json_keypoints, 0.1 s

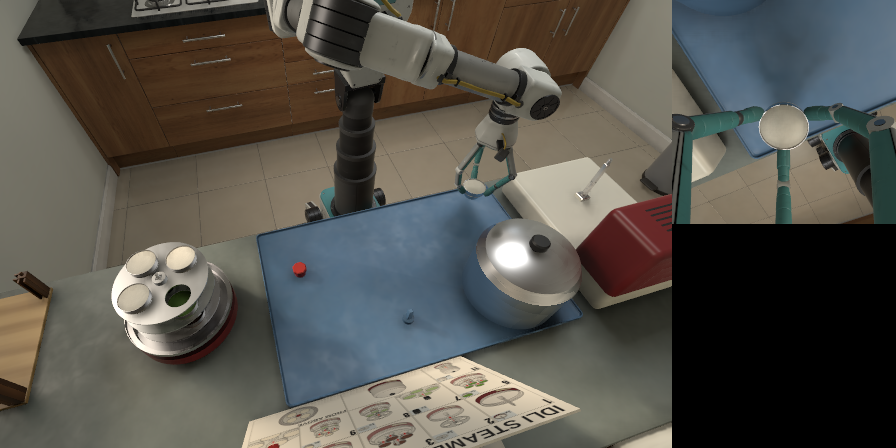R 462 116 84, 1 0 -100, -87 -49 -1, 48, tips 0 -31 199, 27 16 200, -26 14 199. Base. Camera 922 -424 734, -58 21 -79, 36 93 -1
{"arm": {"points": [461.7, 115.1, 203.8, 492.2, 132.1, 84.0, 432.6, 99.0, 83.5], "thumb": [0.0, -31.2, 199.2], "index": [26.5, 15.7, 199.5], "middle": [-25.9, 14.3, 199.3]}, "base": [0.0, 0.0, 0.000]}

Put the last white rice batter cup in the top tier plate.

{"arm": {"points": [470.1, 45.4, 229.9, 493.2, 58.5, 109.8, 446.4, 32.6, 109.9], "thumb": [0.0, -23.1, 197.7], "index": [14.9, 8.2, 197.0], "middle": [-15.4, 8.7, 196.7]}, "base": [0.0, 0.1, 0.000]}
